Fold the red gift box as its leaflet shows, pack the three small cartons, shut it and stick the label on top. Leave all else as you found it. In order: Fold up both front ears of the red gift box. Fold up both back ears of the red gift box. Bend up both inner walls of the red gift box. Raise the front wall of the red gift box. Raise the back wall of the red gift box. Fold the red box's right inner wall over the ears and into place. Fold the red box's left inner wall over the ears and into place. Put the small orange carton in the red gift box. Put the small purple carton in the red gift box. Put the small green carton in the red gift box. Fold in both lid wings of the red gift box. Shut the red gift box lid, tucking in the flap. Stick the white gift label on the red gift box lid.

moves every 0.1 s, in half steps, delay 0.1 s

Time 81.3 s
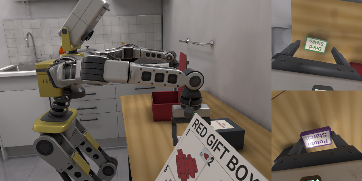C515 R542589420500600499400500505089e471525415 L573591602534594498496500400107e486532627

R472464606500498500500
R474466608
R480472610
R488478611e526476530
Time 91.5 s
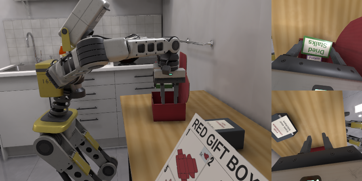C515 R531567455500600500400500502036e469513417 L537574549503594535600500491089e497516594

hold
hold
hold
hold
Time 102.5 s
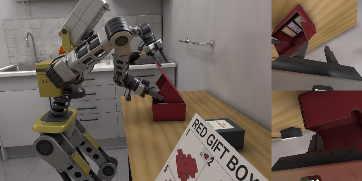C515 R530576504588548495507497600002e486499456 L539544561547587487569472567055e474503628

L520462493516530505500
L514478497510520503500
hold
L500500500
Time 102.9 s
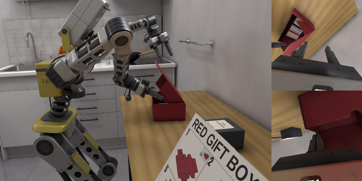C515 R530576504588548495507497600002e486499456 L543536559542590487582469548060e477500623

hold
L500498498502502500503
L503494482508512503500
L501492462515524507500
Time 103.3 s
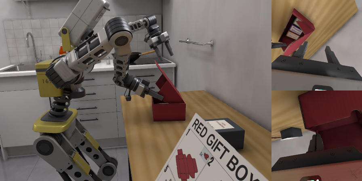C515 R530576504588548495507497600002e486499456 L543536559541590488582469547063e477500623

L498496442519530511500
L495502432519530511500
L493506428519530511500
L491506428519530511500
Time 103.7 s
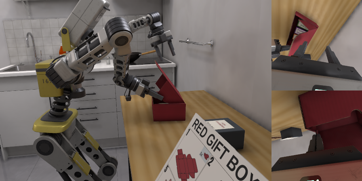C515 R530576504588548495507497600002e486499456 L542535548533594491592470526063e483498611

L491504428519530511500
L489506435517528511500
L483514459511518507500e507496455
L477522486504506504500
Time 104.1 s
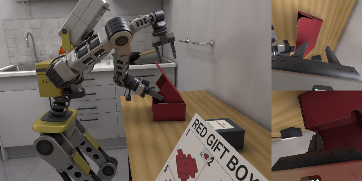C515 R530576504588548495507497600002e486499456 L540537533524597499597476501063e488497593

L470536502501500508500
L468552502499500516500
L476564502500500522500
L490570501500500522500
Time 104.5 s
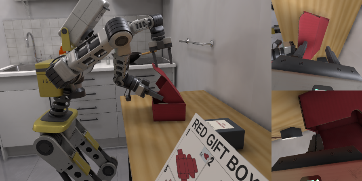C515 R530577504588547495507497600002e486499456 L534543531517599500599483498063e489498594

L504566502501500520500
L512558501501500518500
L514544499499500516500
L516534499499498518500
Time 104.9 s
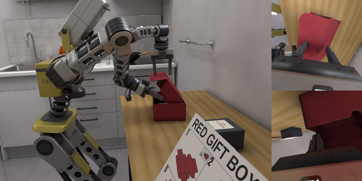C515 R530577504588548494508497600002e486499456 L533556532500600500600500497064e494506592

L516526499499498518500
R498502502502498502510 L516522499501500516500
R492506503500494504500 L512514499501500510500
R484510499497490508500
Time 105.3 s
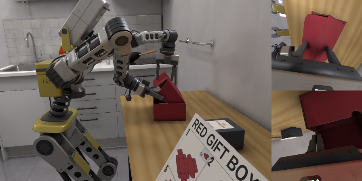C515 R530577504587548494508497600012e486499456 L536561532487599500599513497064e497512586

R474516500497492510500
R466518496499498514500 L502506500500498498497
R475512482501500518500e491508457
R490504467501500520500e481512429
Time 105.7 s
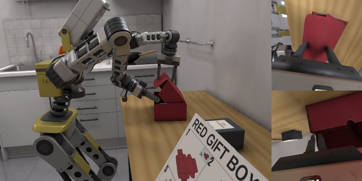C515 R524580504584555497503499600012e486499454 L536561531485599501599515497064e497512585

R498502474501500514500e484510447
hold
hold
hold
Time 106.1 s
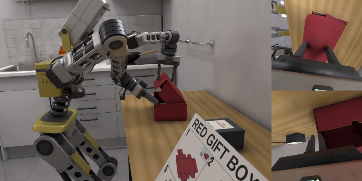C515 R523580499578562498503499600012e483501444 L536562531485599501599515498062e497512585

hold
hold
R500478474501500516506e468496444 L502510500499502484490
R500458450498500530509e439498400 L502516502498504468490
R504460444492492527500e438498412 L500516500499504462488
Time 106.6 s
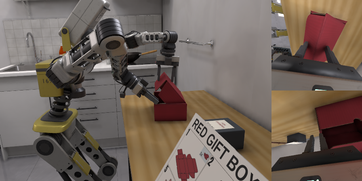C515 R523577496573568498504499600021e481500440 L536563531493600500600507496054e497512587

R510480449481484517500e458506443 L498516502499504462500
R517496455472480506500e481522459 L492524503497502462500
R521506458470480500500e494530472 L486532503497500460500
R521510460470478498500e496532476 L484536501497500462500
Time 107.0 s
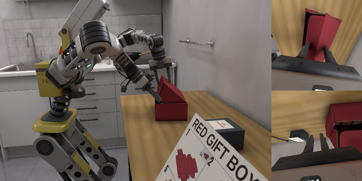C515 R525573485566575495492514599021e471502425 L535567532522598499597478494048e493507597

R521510460470478498503e496534474 L484536501499500462500
R521510460468478498500e496532476 L484540501499500462503
R519510465470478498500e494532478 L484542501497500464500
R511506479482486497500e495522484 L490526501498500478500e498494494
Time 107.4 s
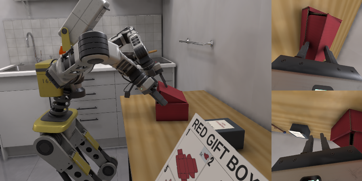C515 R530575477568572489477536590024e470509420 L531575532549587497587451494052e491504601

R503502492 L496510500500500494497
R500500500
hold
hold
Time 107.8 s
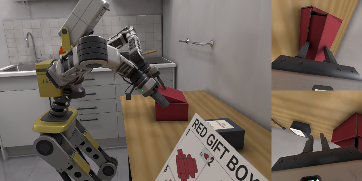C515 R531576475570571488473541587024e469512418 L530577532554584497584446495051e491504600

hold
R509504485488492501500 L498504500500500498500
R518508469476482500503e491522483 L496508500500502496506
R521510460470478498500e488532477 L492510499500502506500
R521510460470478496500e486534475 L492510499501500516507
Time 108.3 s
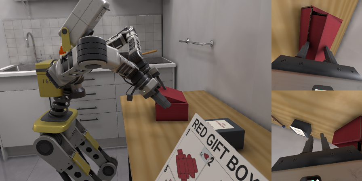C515 R533577472570570486468548582027e469514416 L530577532555583496583445494054e491504600

R521508462470476496500e485524481 L490510501502500522500
R519510463470478498500e485520483 L488512501502500524500
R519508465470478498500e485522483 L488518501502500530500
R519508463470478498503e483528481 L490524501502500532500
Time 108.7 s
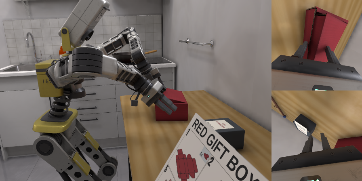C515 R537579464574565483457565562027e466519412 L528579532543590497590456494062e492505600

R521508462470478498500e480530479 L492532501502500522500
R521510464470478498500e481530481 L496532500501500510503
R521510464470478498500 L498524500
R519508465470476498500 L500514500
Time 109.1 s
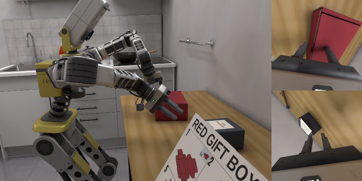C515 R542581456578560482449577538030e462525408 L526585532529596498596471493062e494510600

R519508463470476496500e479520487
R521510462470478496504e477528484 L500502500
R521510464470478498500e479522485 L500462502501500512500
R520508468472480498500e481514487 L504420506501500520500
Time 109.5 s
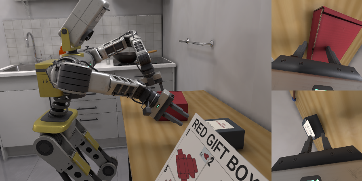C515 R546583448582554482447584511034e457530405 L526586532529596498595471494065e494510599

R511504479482488499500e490510495 L530418528502500522503
R503504492494496500500 L554448554502500522506
R502500500 L571470573501500520500
L576478579501500518504
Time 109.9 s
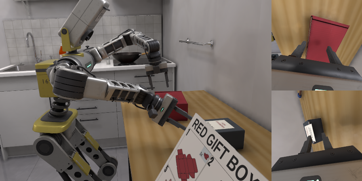C515 R549584443584551483447585494034e455532403 L532572538514599499599486493071e492508602

L578482579501500516500
L573484573501500514500
L545490545501500508500
L515496515
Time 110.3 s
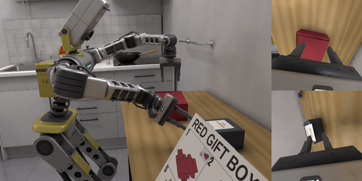C515 R549584443584551483447585494034e455532403 L548567554501600500600499493075e494513603

L502498502502500500500
hold
hold
R528504500
